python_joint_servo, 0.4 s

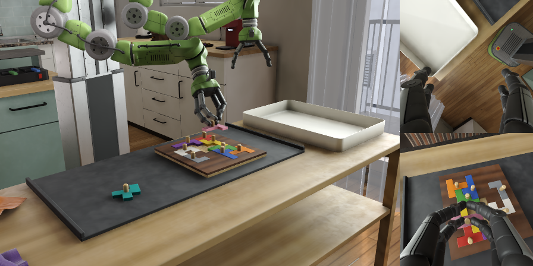R joints -41 -28 79 39 116 94 -46, 501 -23 109, 52 -30 -80, -48 -88 1, 0, tips 18 -6 146, 18 7 146, -18 15 147, -18 -10 148. L joints 38 -29 88 56 125 150 115, 400 408 216, 9 -8 -99, -85 -52 -4, 126, tips 18 74 147, 18 -74 147, -18 -74 147, -18 74 147. Torso joints 783. Base. Camera 1186 -1064 484, -55 77 -32, 82 58 -2
right.servo_j([-0.710, -0.485, 1.383, 0.682, 2.033, 1.642, -0.794])
right.gripper.move(0.000)
right.move_thumb(0.018, -0.006, 0.146)
right.move_index(0.018, 0.007, 0.146)
right.move_middle(-0.018, 0.015, 0.147)
right.move_ring(-0.018, -0.010, 0.148)
left.servo_j([0.660, -0.500, 1.538, 0.980, 2.187, 2.624, 1.999])
left.gripper.move(0.126)
left.move_thumb(0.018, 0.074, 0.147)
left.move_index(0.018, -0.074, 0.147)
left.move_middle(-0.018, -0.074, 0.147)
left.move_ring(-0.018, 0.074, 0.147)
torso.move(0.783)
base.move(0.000, 0.000, 0.000)

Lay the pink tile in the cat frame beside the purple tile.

right.servo_j([-0.646, -0.851, 1.469, 0.922, 2.035, 1.562, -0.799])
right.move_thumb(0.018, -0.003, 0.145)
right.move_index(0.018, 0.002, 0.144)
right.move_middle(-0.018, 0.007, 0.145)
right.move_ring(-0.018, -0.002, 0.145)
left.servo_j([0.659, -0.498, 1.535, 0.980, 2.187, 2.622, 2.001])
